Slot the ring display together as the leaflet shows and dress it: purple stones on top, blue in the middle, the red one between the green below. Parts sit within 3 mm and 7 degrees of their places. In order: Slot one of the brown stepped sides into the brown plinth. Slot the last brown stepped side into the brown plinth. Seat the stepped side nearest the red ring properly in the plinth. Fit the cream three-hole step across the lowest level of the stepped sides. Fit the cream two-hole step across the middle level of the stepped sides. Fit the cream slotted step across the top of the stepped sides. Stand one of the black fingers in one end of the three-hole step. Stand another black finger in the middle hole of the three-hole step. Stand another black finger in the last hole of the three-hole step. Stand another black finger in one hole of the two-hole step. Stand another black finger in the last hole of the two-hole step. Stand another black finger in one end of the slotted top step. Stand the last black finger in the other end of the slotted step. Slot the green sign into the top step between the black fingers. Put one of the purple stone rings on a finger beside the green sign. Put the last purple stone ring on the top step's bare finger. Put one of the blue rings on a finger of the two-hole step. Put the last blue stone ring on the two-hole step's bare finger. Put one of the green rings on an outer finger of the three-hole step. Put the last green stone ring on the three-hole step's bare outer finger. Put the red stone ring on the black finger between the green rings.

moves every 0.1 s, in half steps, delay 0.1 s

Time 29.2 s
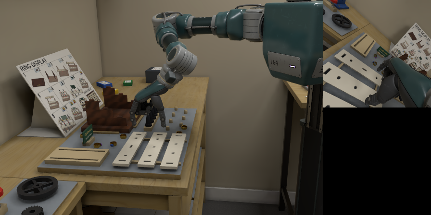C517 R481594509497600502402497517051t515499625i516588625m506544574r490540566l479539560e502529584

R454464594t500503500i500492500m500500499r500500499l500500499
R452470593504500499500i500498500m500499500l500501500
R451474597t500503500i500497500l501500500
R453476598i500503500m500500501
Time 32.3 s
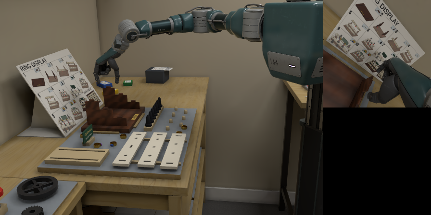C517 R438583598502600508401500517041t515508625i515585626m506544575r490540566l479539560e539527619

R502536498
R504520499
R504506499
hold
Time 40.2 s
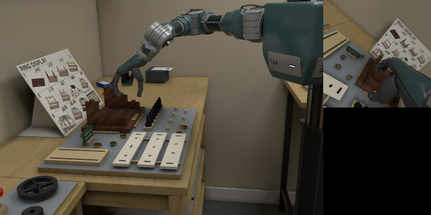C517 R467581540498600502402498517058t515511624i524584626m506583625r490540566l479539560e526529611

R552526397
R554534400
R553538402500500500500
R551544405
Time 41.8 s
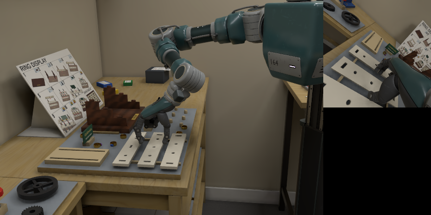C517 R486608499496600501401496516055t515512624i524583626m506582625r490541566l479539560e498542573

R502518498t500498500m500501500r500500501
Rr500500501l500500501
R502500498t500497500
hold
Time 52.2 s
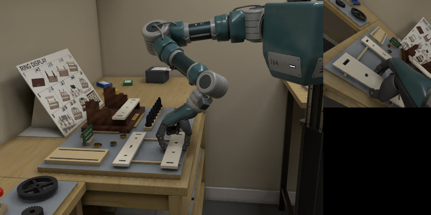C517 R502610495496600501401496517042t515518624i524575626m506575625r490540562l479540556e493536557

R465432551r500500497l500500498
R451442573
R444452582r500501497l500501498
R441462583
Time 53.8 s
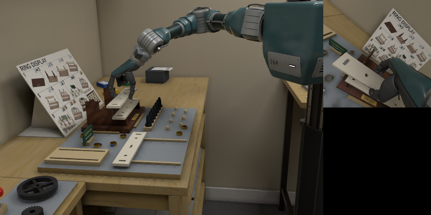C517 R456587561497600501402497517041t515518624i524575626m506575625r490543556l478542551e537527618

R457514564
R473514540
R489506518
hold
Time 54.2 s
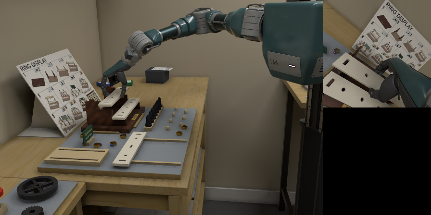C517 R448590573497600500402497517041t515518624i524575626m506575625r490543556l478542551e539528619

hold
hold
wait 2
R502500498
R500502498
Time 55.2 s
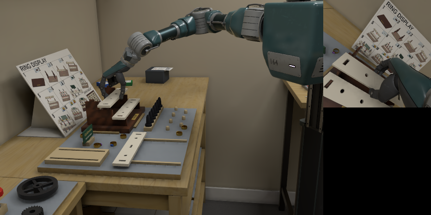C517 R447591573497600501401497516041t515518624i524575626m506575625r490543556l478542551e538527618

R502508500
R502510498
R504510499
R504510499
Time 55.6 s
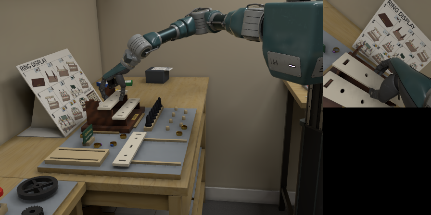C517 R447593573497600501401497516041t515518624i524575626m506575625r490543556l478542551e538528618

R504506499
R502502498
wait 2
Rt501511498i500494499m500494499
R502498498t500501500i500500501m500500501
Rt500499500i500501500m500501500
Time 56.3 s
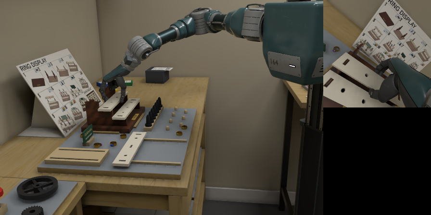C517 R447594573497600501401497517044t515516624i524576626m507575626r490543556l478542551e538528618

Rt500499500i500502500m500502500
Rt500499500i500502499m500502499
R504492499t500498500i500503500m500503500
R506472491t500494500i500506500m500506500r500498503l500499502
R510454479t500495500r500499503l501497503
R520458443t500497500r500498506l501498505
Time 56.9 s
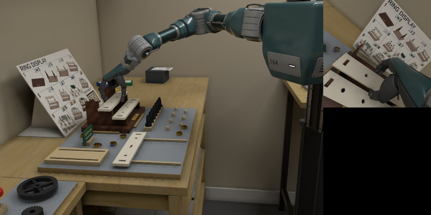C517 R447593573497600501401497516051t515513624i524580626m507580625r490543557l478541552e538528618

R532474410l500499503
R536488386l500500502
R538496385r500500502l500500502
R540502385r500500502
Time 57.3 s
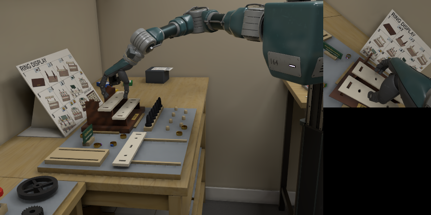C517 R452587557497600501401497517057t515510624i524583626m507583625r490541562l478539556e532526615

R539508387r500500502l501500502e434488448
R539512387r500500502l501500502e428486435
R537516387
R539522387r500499501
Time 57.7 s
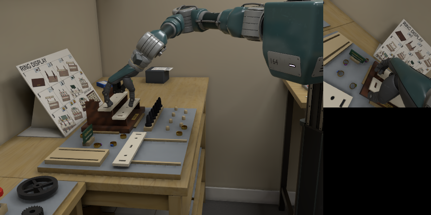C517 R459588534497600501401496517057t515510624i524583626m507583625r490541565l479539559e518524604

R537528391
R538540395
R535548402
R527556427
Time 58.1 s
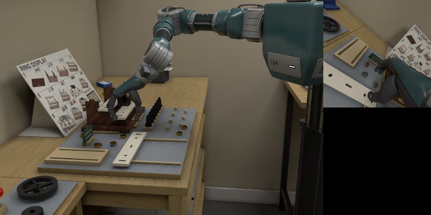C517 R465594512497600501401497517057t515510624i524583626m507583625r490540566l479539560e504525587

R518554454e476522447
R509536481
R505512493
R502500498
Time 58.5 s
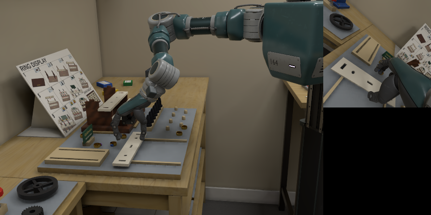C517 R469604501497600501401497517057t515510624i524583626m507583625r490540566l479539560e497530575

hold
hold
R502516498
R502532498
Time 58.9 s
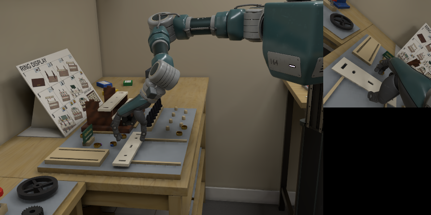C517 R469605501497600501401496517057t515510624i524583626m507583625r490540566l479539560e497530575

R502538500
R502530500
R504518499
R504506499500500502500
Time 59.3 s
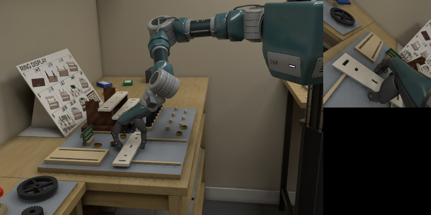C517 R469612501497600501401497517057t515510624i524583626m507583625r490540566l479539560e497533574

hold
hold
hold
Rt500505500i500495500m500495500
hold
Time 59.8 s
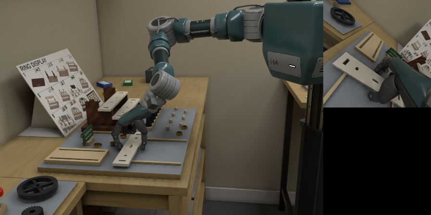C517 R469612501496600501401496517057t515510624i524583626m507583625r490540566l479539560e497534573

Rt500505500i500495500m500495500
Rt500504500i500495500m500495500
Rt500504500i500494500m500495500
Rt500499500i500494500m500494500
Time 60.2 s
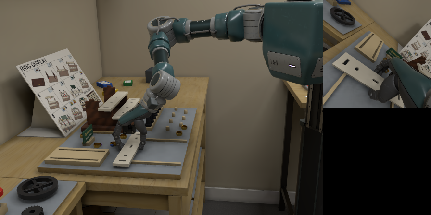C517 R469612501496600501401496517045t515516624i524576626m507576626r490540566l479539560e497534573

Rt500505499i499498499m500498499
Rt501515498i499495499m500496498r500501498l500500498
Rt502524495i499493498m499493497r500500497l501500497
Ri499490498m499491497r500500497
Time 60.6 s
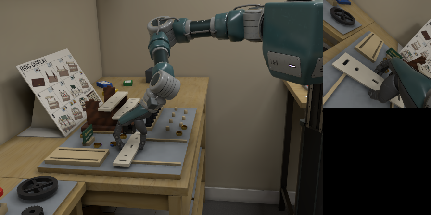C517 R469612501496600501401496517043t515517624i524574625m507575625r490540565l479539559e497534573

R500484502t502522496i499488498m499489497r500500497l501501497
R496456511t501521496r500500497
R487430530r500500497l500500498
R479422553t501522495r500500497l500500498
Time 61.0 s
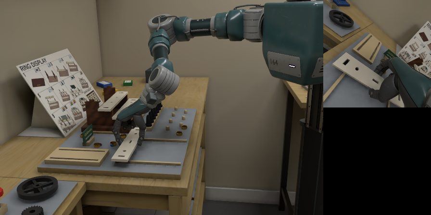C517 R468607502496600501401496516042t515518624i524574625m506574625r490540561l479540555e498532575

R470426570
R464436581r500501498l500501498
R459446586
R458454590
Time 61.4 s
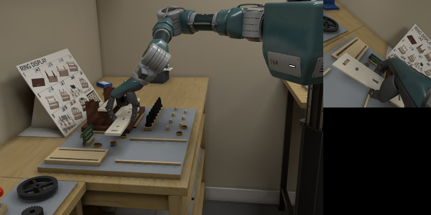C517 R461593517496600501401496517041t515518624i524574625m506574625r490541558l479540553e505525589

R458460592r500501498l500501499
R458466594
R457470596
R457472598r499502499l500501499
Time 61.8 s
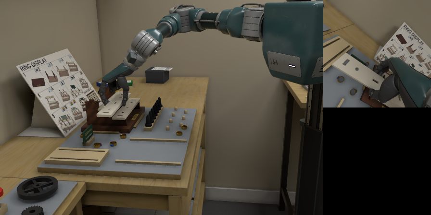C517 R453585537496600500401496516041t515518624i524574625m506574625r490542556l478541552e517524603

R455476598
R455480598
R455486596
R457490596500500500500
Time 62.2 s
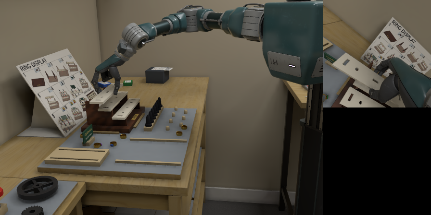C517 R443581557497600500401497516041t515518624i524574625m506574625r490543556l478542551e527525612

R463500587
R470508570
R482510544
R493506519
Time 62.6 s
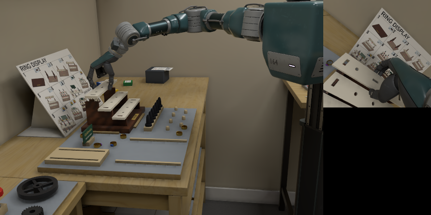C517 R436582574497600500401497516041t515518624i524574625m506574625r490543556l478542551e532526615

R501500504
hold
hold
hold
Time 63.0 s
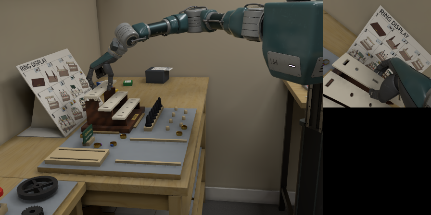C517 R436582575497600500401497516041t515518624i524574625m506574625r490543556l478542551e532526615

hold
R502500498
R500502498500500498500
R498504500
R496504499
R498504500
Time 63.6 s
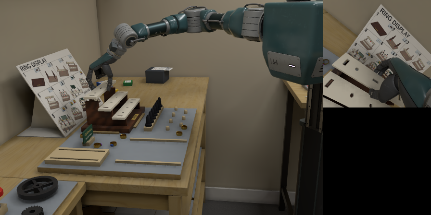C517 R435583575498600500401498516041t515518624i524574625m506574625r490543556l478542551e531526615

R502506498
R504508499
R504510499
R502510498
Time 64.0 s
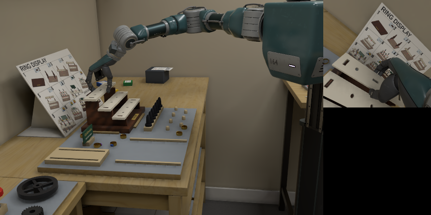C517 R435585575498600500401498516041t515518624i524574625m506574625r490543556l478542551e531526614

R502510498498500500500
R502506498
hold
hold
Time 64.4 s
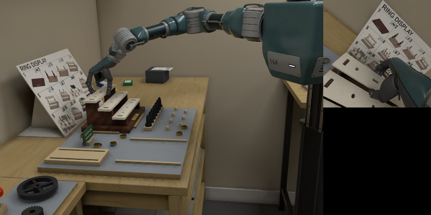C517 R434587575498600499401498516041t515518624i524574625m506574625r490543556l478542551e531526614

hold
hold
R504500499
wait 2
Rt500511498i499494499m500495499
Rt500499500i500499500m500499500
R504498499i500501500m500501500
Rt500499500i500502500m500502500
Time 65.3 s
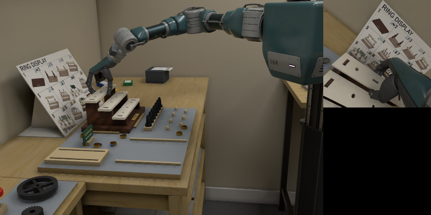C517 R435587575498600500401498516044t515516624i524575626m506575625r490543556l478542551e531526614

Rt500499500i500502500m500502500
R504492499t500498500i500503500m500503500
R506474501t500495500i500506500m500505500r500498504l500498503
R515456505t500497500i500505500l500499503
R548458514r500498507l500499503
